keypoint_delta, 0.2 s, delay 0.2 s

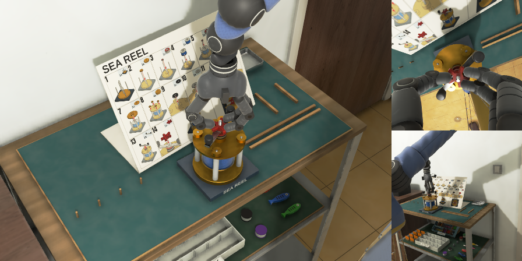R 63 868 852, -1 100 1, 99 1 14, 20, tips 0 -22 157, 15 22 158, -15 19 160. Base. Camera 1039, 1 72 69, 100 -1 0

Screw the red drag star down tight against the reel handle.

R500492500490500497510500500t500494500i500506500m500505500
